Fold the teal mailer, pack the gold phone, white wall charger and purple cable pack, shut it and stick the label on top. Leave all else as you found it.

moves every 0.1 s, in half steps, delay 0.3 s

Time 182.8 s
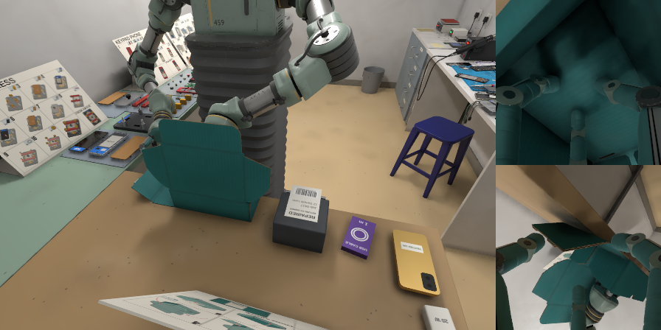C538 R424629427515540410598507519084t500450647i543525647m457525647e382585539 L481636388500600500460500408045t500530646i527485647m473484647e542542393

R497508469500498500500 Lm501500501
R494506454t500505500i496498500m504497500 Li500498501
R491498448t500505499i494496499m506496499
R497474457501502494500t500501500i499500500m501500500
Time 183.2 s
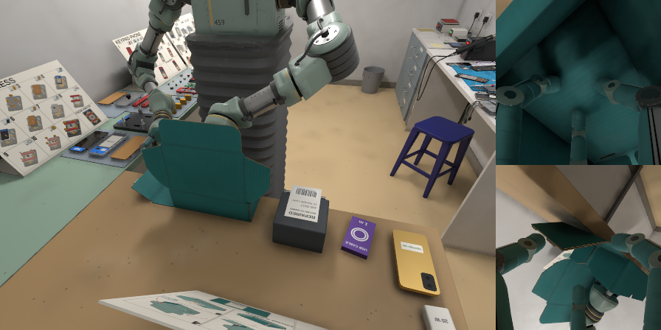C538 R424629427515540410598508519081t500451647i542524647m458524647e382585539 L482636388500600500460500408045t500530646i527485647m473485647e542542393

R509444473504506487500t500501500i499500500m501500500
R525424484509508483500 Lm501500500
R535422484515508486500 Li499498501
R546432477524510492500
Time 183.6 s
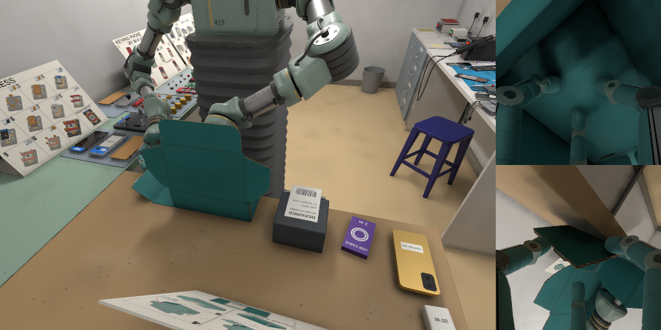C538 R422629418516540410598507520069t500457646i537521646m464521646e380587530 L482636388500600500460500408045t500530646i527485647m473485647e542542393

R555444473533510499500 Lm502500500
R564458470542508501500i497501500e527522367
R569472465554504495500i497502500e522500335
R567482463563504490500e519474317 Li499498501
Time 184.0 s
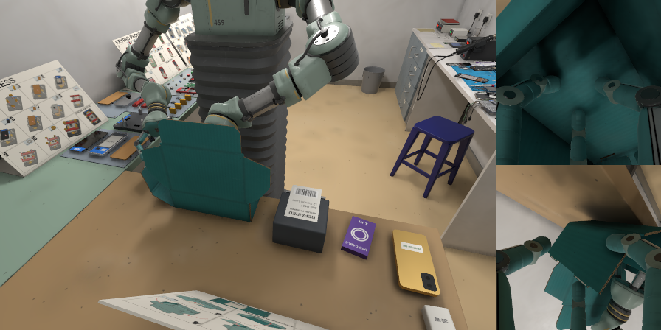C538 R427615414514547413599496514070t500457647i539521646m463522646e377585521 L482636388500600500460500408045t500530646i527485647m473485647e542542393

R561486462564502491500e526462322 Li498498501m503500501
R548488468562504492500i500503501
R529494483562508492500i500503501 Li498499501
R514502500563514490500i501503501 Lm503501500
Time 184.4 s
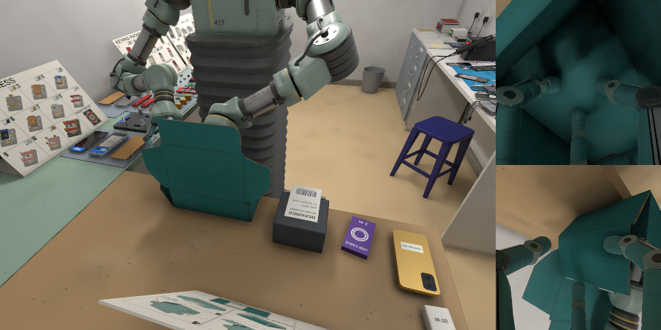C538 R439610409513572432599490508068t500457647i536520646m463522646e381586493 L482636388500600500460500408045t500530646i527485647m473485646e542542393

R503514517563516486500 Lm504501500
R503518533553512485500
R509514556533498485500i503502500
R516512564505484483500
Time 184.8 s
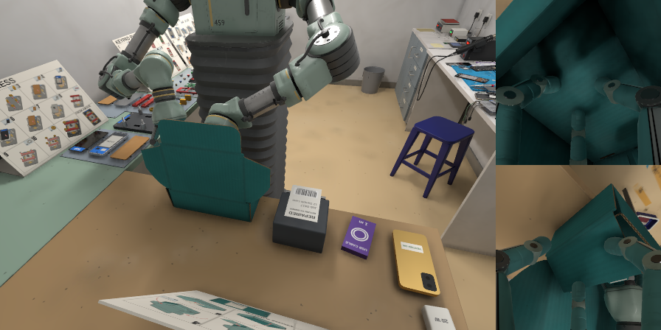C538 R445610406514592465599484498068t500457647i535521647m463522646e385577469 L482636388500600500460500408045t500530646i526485647m473484647e542542393

R517514545478476472500i501499499m500501500e490558596
R509520516459474465500 Li498499500
R503522496449472463500 Lm505501499
R502524486443472464500i500499500
